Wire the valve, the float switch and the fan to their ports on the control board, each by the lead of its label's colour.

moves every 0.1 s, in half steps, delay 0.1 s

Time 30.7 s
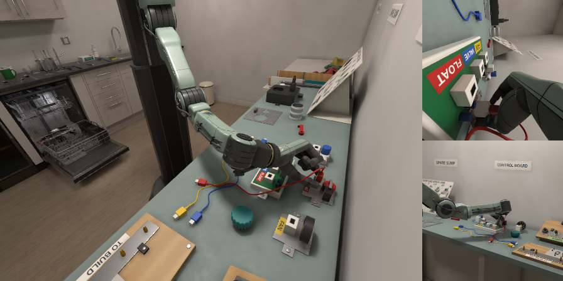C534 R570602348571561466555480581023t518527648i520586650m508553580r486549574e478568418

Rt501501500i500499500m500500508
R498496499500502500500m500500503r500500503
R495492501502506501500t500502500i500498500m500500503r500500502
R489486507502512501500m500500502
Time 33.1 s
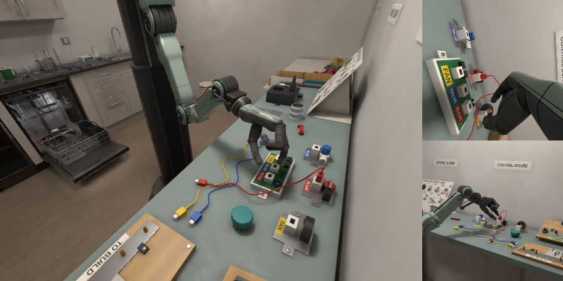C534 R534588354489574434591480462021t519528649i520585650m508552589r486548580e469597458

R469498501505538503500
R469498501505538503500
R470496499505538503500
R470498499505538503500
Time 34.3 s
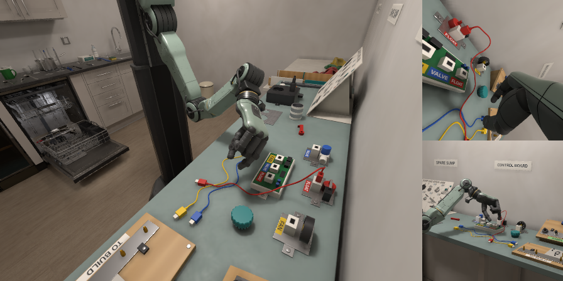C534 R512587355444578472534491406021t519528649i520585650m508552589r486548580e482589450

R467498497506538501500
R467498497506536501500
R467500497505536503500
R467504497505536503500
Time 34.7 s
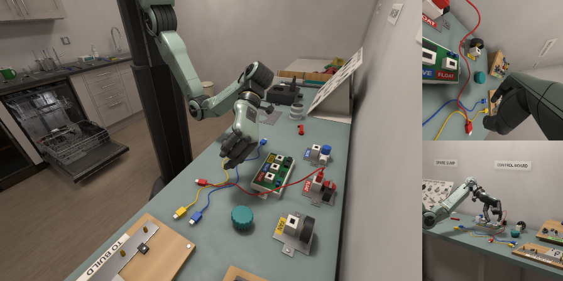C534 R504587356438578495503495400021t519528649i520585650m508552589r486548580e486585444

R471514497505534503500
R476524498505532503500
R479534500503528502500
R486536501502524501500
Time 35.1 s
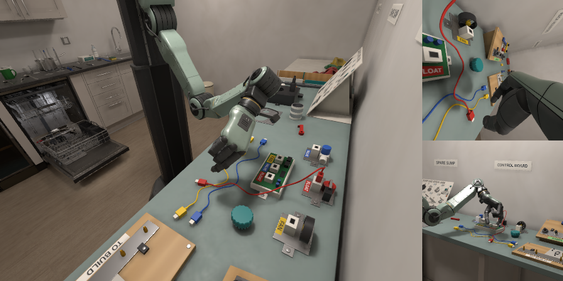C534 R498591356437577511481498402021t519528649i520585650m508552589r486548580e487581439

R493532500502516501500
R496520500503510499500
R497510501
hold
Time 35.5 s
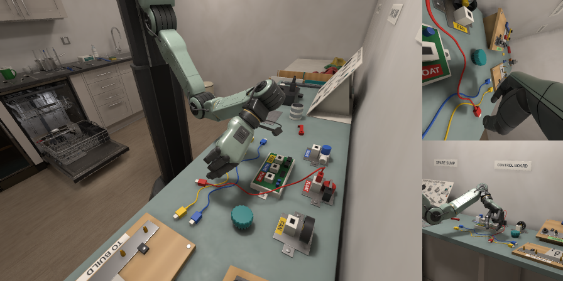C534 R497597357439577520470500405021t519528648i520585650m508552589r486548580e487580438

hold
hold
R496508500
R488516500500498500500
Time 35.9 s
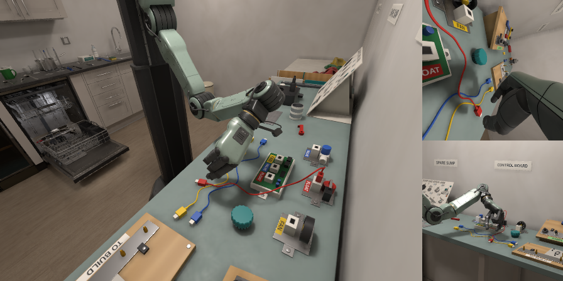C534 R496598357439577519470500405021t519528649i520585650m508552589r486548580e487580438

R479526500499496502500
R474534501
R478536501500498500500
R483532502500498500500
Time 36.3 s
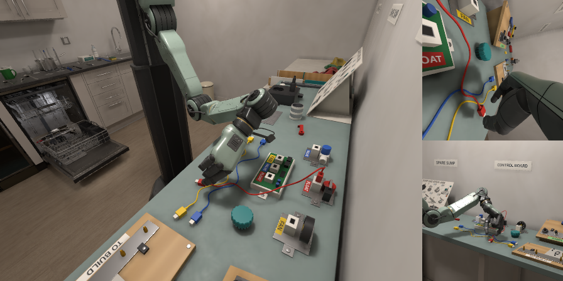C534 R491605357438576518472500404021t519528649i520585650m508552589r486548580e483584441

R490526501
R495522501
R497516501
R497510501
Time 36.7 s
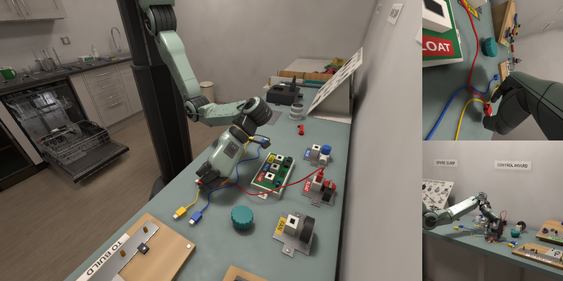C534 R490609357438576518472500404021t519528649i520585650m508552589r486548580e481586443

hold
R500502500
hold
hold
Rt500501500i500499500
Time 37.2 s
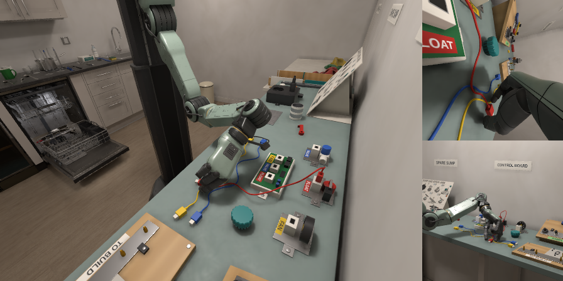C534 R490610357438576518472500404020t519529649i520584650m508552589r486548580e481586443

Rt500504500i500496500
Rt501508500i501492500
Rt500510500i501490500
Rt500510500i501489500
Rt500505499i501494499r500500499
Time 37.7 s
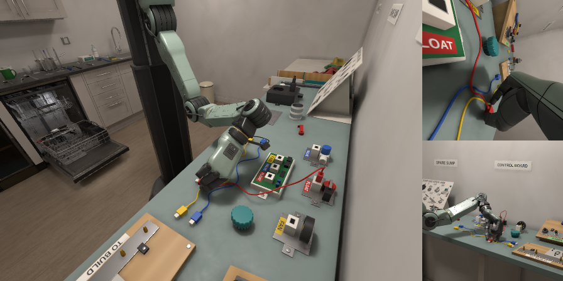C534 R490610357438576517472499404006t519539649i521575651m508552589r486548580e481586443

Rt502514496i503485496m500500497r500500497
Rt503524492i504476491m500500496r500500496
Rt503525491i504475490
Rm500500496r500500497
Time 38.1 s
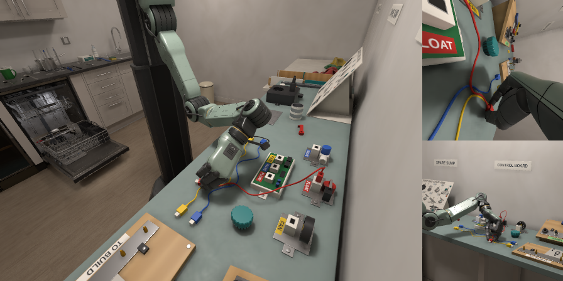C534 R490610357438576517472499404003t519541648i521573650m508552585r486548576e481586443

Rm500500496r500500497
Rm500500496r500500497
Rm500500496r500501497
R500498500m500500496r500501497
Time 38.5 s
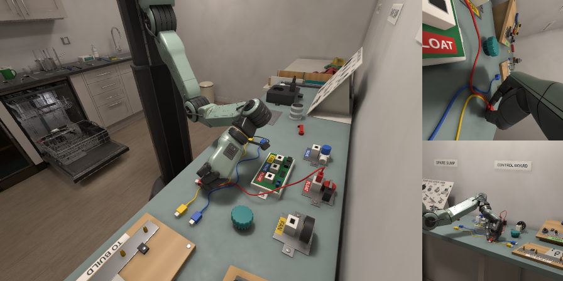C534 R490610357438576517472500404003t519541648i521573650m508553581r486549572e481586443

R500492500499500497500
R500484500498500496500m500501497r500501497
R499472502497500494500
R499460502496500491500
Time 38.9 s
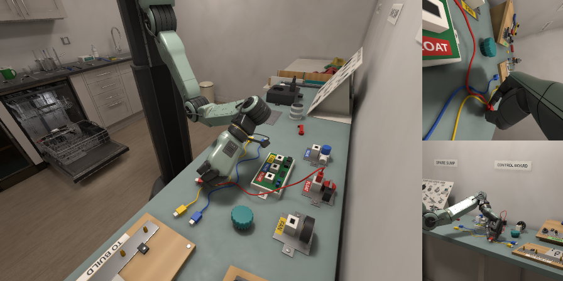C534 R490606357440578516472499404003t519541648i521573650m508553577r486550569e481586443

R504456500495502485500m500501499r500502498
R511458502490504481500
R519466504489504475500
R524476507487506471500
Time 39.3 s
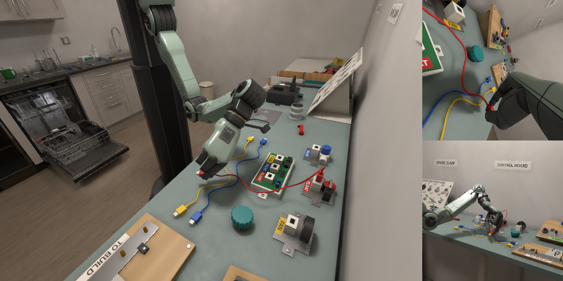C534 R494597357455589511470496405004t519541648i521573650m509554576r486552567e480586442

R525482508486506469500
R526486506485506466500
R526488506485506466500
R528488507485506466500
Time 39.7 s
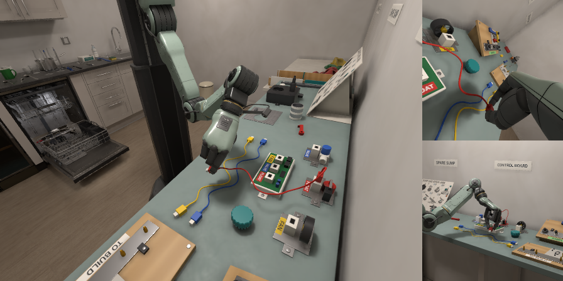C534 R500595358476597503465494407004t519541648i521573650m509554576r486552567e478588444

R528488507485504466500
R528490507485504466500
R526490506485506466500
R526490506485506466500
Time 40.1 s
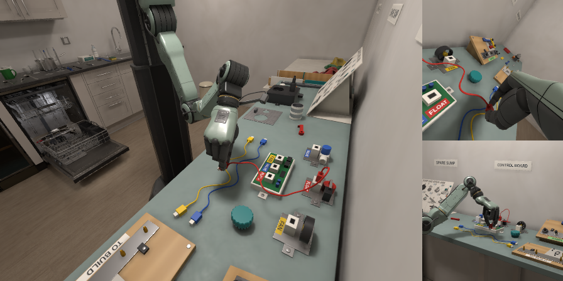C534 R507593359502600492460493409004t519541648i521573650m509554576r486552567e475591448

R528490507483506465500
R527490509483506465500
R527490509485504466500
R528492507485504466500
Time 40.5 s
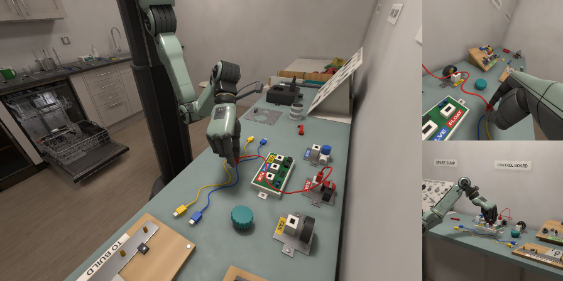C534 R515590361527594479454494411004t519541648i521573650m509554576r486552567e471595454

R528494507483506465500
R528494507483506465500
R530494508485504466500
R529498505487504467500
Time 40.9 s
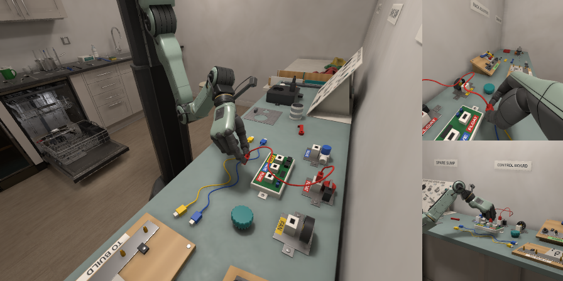C534 R522588362549581468449496414004t519541648i521573650m509554576r486552567e466599462

R526504503488504470500
R522512501487504474500
R518520497490504481500
R514524496494502487500
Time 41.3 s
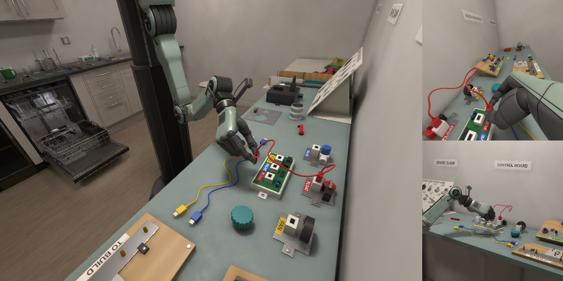C534 R528591361563566459446499416004t519541648i521573650m509554576r486552567e462601469

R509520496497500494500
R504514498498500496500
R501506498
hold
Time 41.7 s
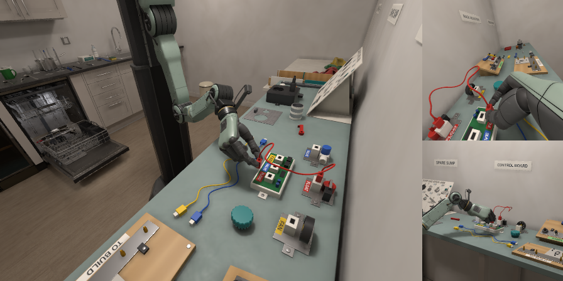C534 R529593361565564458446500416004t519541648i521573650m509554576r486552567e460602471

hold
R510500494502502501500
R520500489502506504500
R532498484503510506500
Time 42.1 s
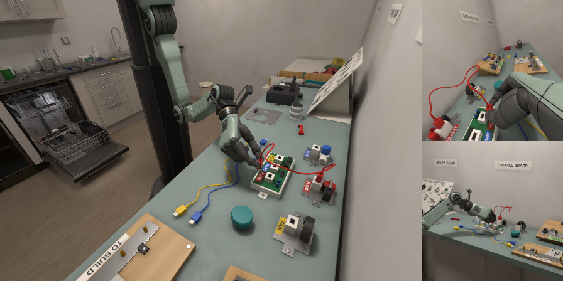C534 R532593359562565457443500418004t519541648i521573650m509554576r486552567e462601469

R537500480503510506500
R531502483502506504500
R517506491
R505508499500502500500
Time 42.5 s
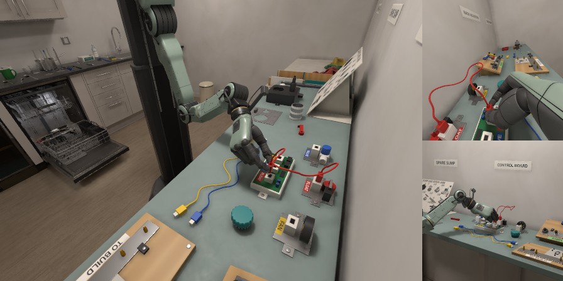C534 R537594356559568456440499420004t519541648i521573650m509554576r486552567e469599464

R500510500
R501510498
R504508498
R501506498
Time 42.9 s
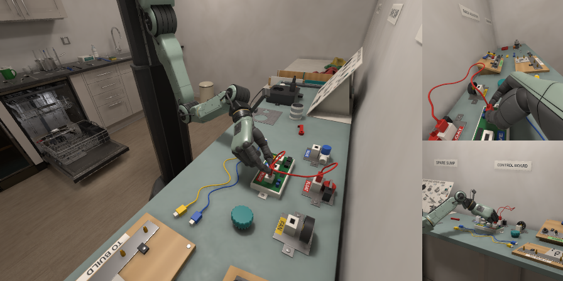C534 R538596356559567455440499420004t519541648i521573650m509554576r486552567e469599464

R496506502
R496510502
R502510501
R503512499499500502500
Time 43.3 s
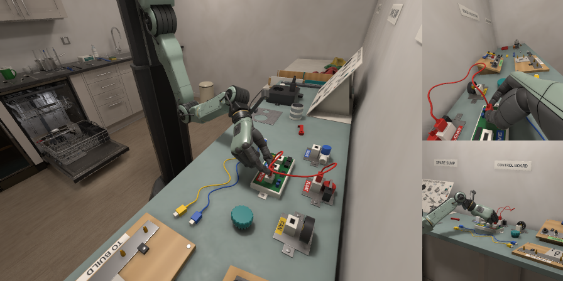C534 R537597356559567455440499420004t520541648i521573650m509554576r486552567e468599465

R503512499
R502510501
hold
hold
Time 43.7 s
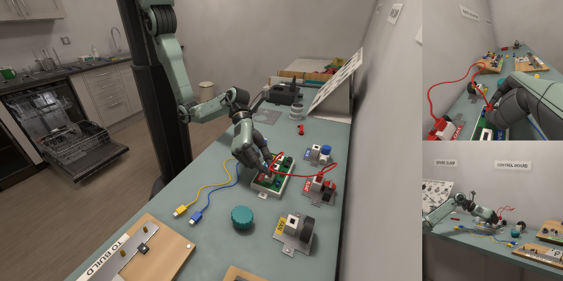C534 R537597356558567454440498420004t520541648i521573650m509554576r486552567e468599465

R503514499t502528489i505471488r500500501
R502518501t504538482i508461481
R502520501t504540481i506460479
R504520498
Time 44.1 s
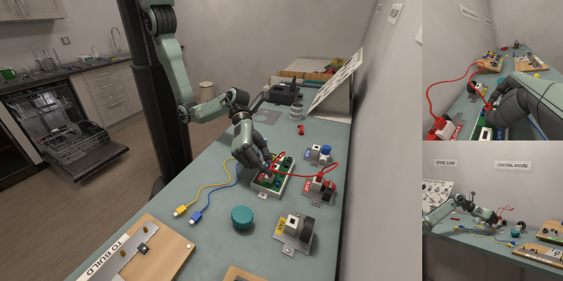C534 R537598356558567454440498420003t520541648i522573650m509554576r486552568e467599466

R503526499
R502526501
R503528499
R503532499
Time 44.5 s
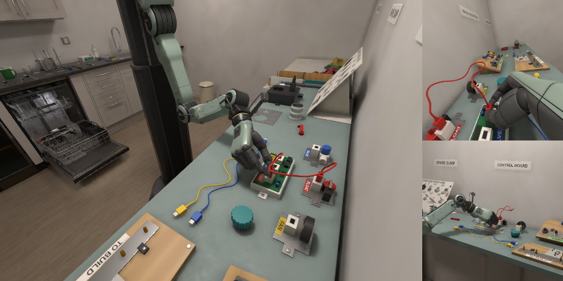C534 R537599356559566453440498420003t521542648i522573650m509554576r486552568e467600466

hold
hold
R504520500t503537483i506462481r500500499
R503510499t502530487i505468486m500500499
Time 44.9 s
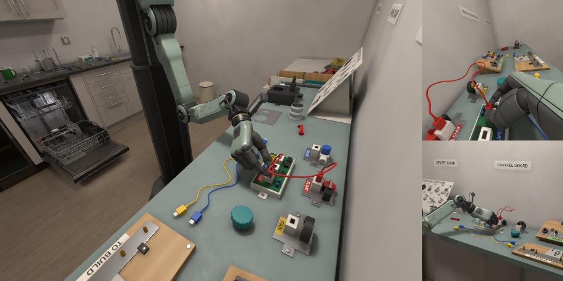C534 R537599356559566454440498420003t521542648i522574650m509554576r486552567e467600466

R504502498t501523491i503475490
R503496499t500516495i502482494r500500499
R501496498t501512497i502486496
Rt502510498i502488497
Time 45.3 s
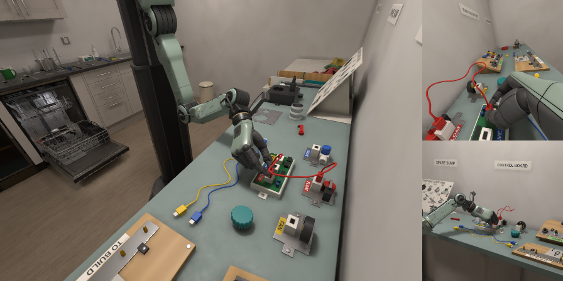C534 R537598356558568455440498420005t519540648i521574650m509554575r486552566e468599465

Rt502509498i502490498r500500501
Rt502508498i502491498m500500501
Rt501505498i501494498
R503500499t500502499i500498499m499500500r500500499
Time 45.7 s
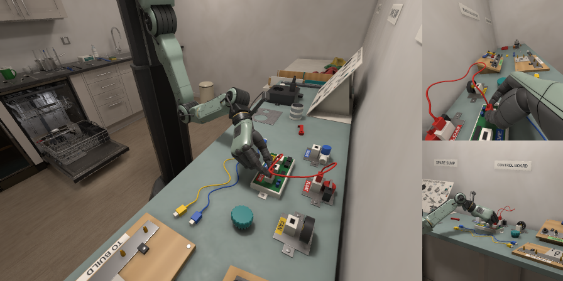C534 R537598356558568455440498420006t519540648i521575650m509554576r486552567e468599465

R503502499t499500500i499500500m500500499
Rt500499500i500501500
hold
Rt501499500i500501500
Rt500497500i499502500
Rt500493500i499506499m500499504r500498504
Rt500490500i499508499m500498508r500498506
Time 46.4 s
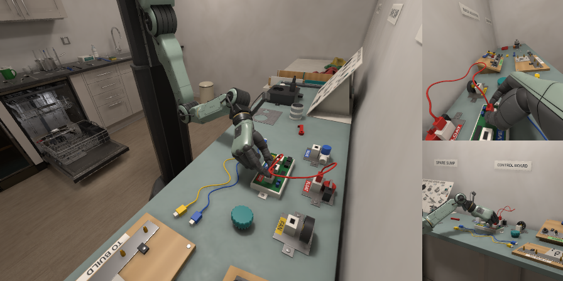C534 R538598356558567455440498420011t519536648i520579650m509554575r486551567e468599465

Ri499506500m500497509r500498506
Rm499499509r500499507
R497498501500498500500m499500504r500499507
R495492504500496500500i500499500m500500503r500499506
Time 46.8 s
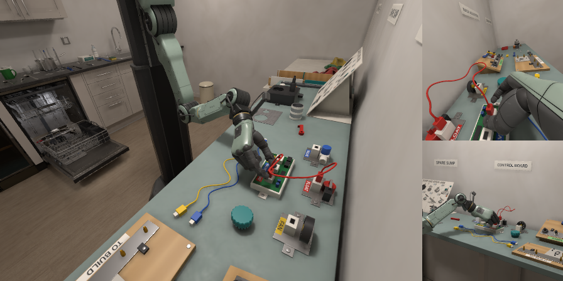C534 R538598356558568455440498420021t519528648i519585650m508552586r487549576e468599465

R489482507500494500500m500500503
R484470512499488502500
R478462515501484503500m500501502
R472456521501480503500
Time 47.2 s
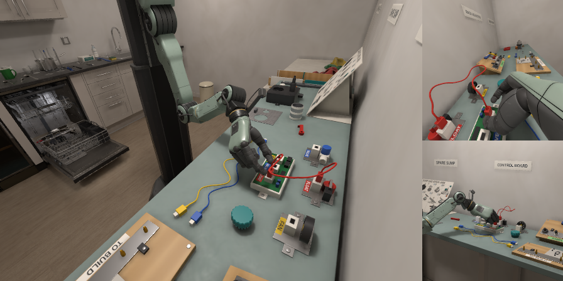C534 R535593358561568459446498416021t519528648i520585650m508551588r487548579e465600466

R472454528501474503500m500501501
R472460532499470502500
R473468538499468502500
R478476543501466503500
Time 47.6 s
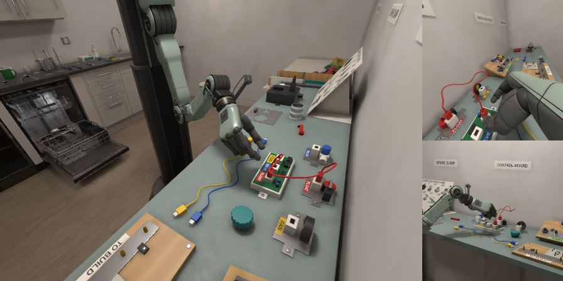C534 R528584366567569473466496406021t519528648i520585650m508552589r487548579e460601467

R483482546501464503500
R486488545501462503500
R489490542500462504500
R493494540500464504500
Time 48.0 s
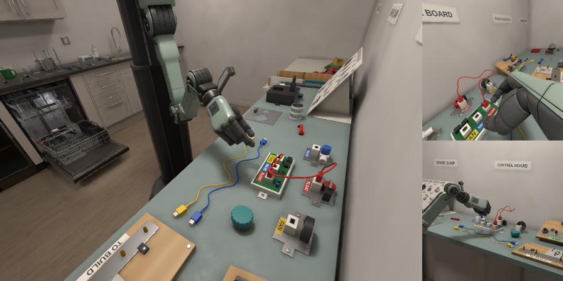C534 R525580377570571492494495400021t519528648i520585650m508552589r487548579e456602468

R497498537502464504500
R502500536502462504500
R506502534501462503500
R508506530501462503500
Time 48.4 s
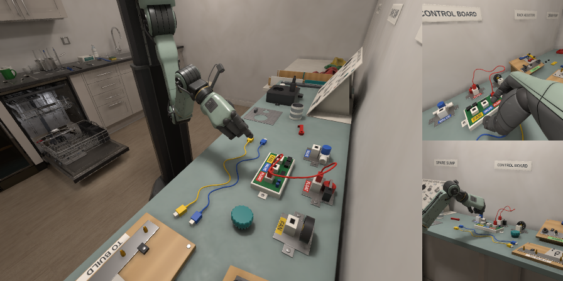C534 R525580386567573512522496402021t519528648i520585650m508552589r487548579e455602466

R512510528501462503500
R517514526501462503500
R521516524501464503500
R524518523500464504500
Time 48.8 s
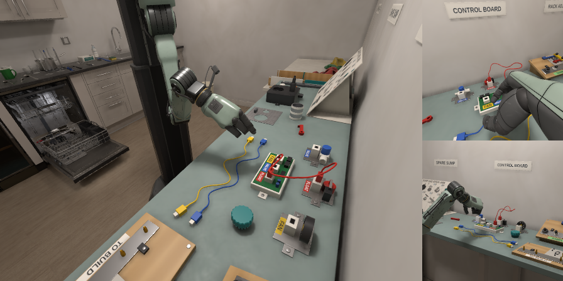C534 R528583392561574528545496411021t519528648i520585650m508552589r487548579e455600462

R527522521500464504500
R531526518501464503500
R530532515501466503500
R526540515501470503500
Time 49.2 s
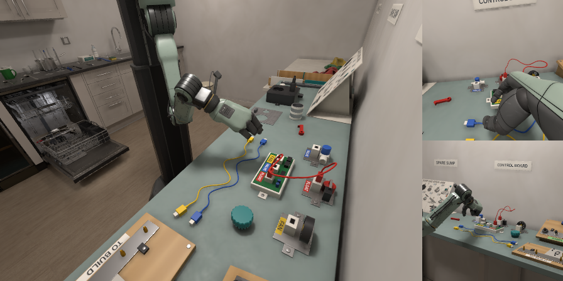C534 R534589398547576545570498429021t519528648i520585650m508552589r487548579e458598456

R521544512501476503500
R516542509501482503500
R509536508499488502500
R506528506500494500500
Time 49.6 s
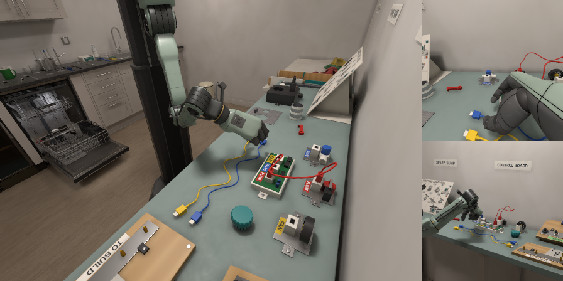C534 R538598400538577551580500440021t519528648i520585650m508552589r487548579e460598456

R502518504500496500500
hold
hold
R507504504
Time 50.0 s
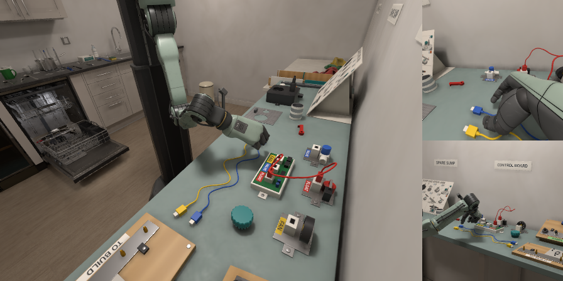C534 R538601401537577552581500442021t519528648i520585650m508552589r487548579e460598456

R514508513
R524514523
R530518529
R528522528
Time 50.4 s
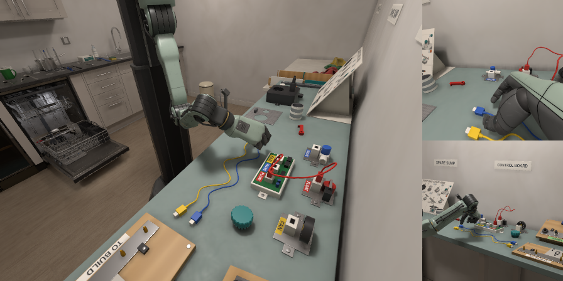C534 R542603404537577552581500442021t519528648i520585650m508552589r487548579e460599459

R522524522
R514522513
R505522507
R502518504
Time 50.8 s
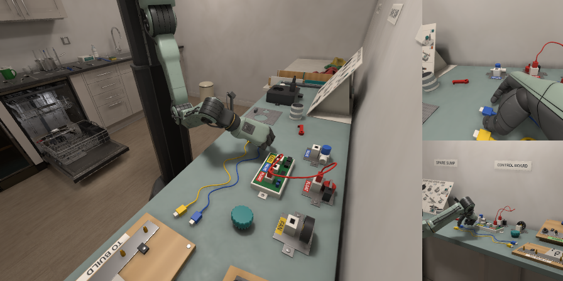C534 R546608408537577552581500442021t519528648i520585650m508552589r487548579e460600463

R502512501
hold
hold
hold
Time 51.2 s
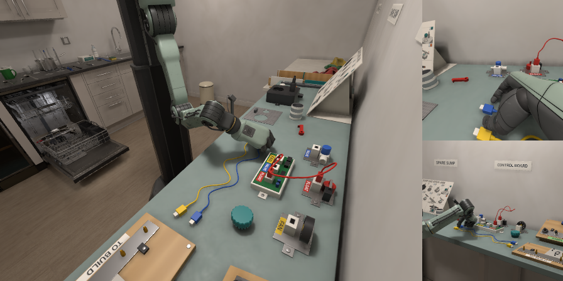C534 R546610408537577552581500442021t520528648i520584650m508552589r487548579e460600463

Rt500503500i501495500
Rt500506500i501492500
Rt499509500i501489500
Rt499511500i500494500
Rt499509500i501494500
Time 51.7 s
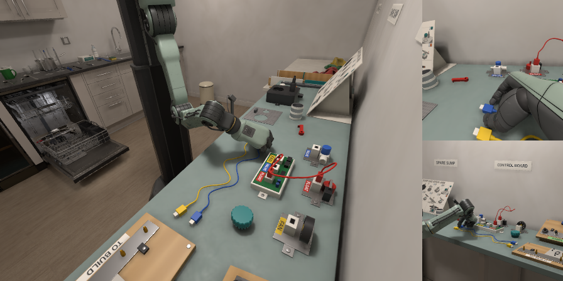C534 R546610408537577552581500442008t520536649i521575650m508552589r487548579e460600463

Rt500503499i501494498
Rt500509496i502485495m500500497r500500497
Rt501517494i503478492m500499496r500500496
Rt501511496i502488496
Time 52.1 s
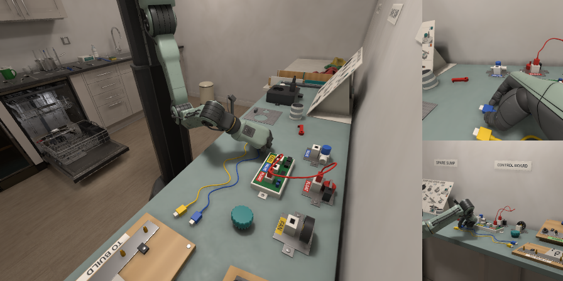C534 R546610408537577552581500442005t520537648i521571649m508552586r487548576e460600464

Rt500509498i501491498m500500496r500500497
Rm500500496r500500497
Rm500500496r500500497
Rm500500496r500501497
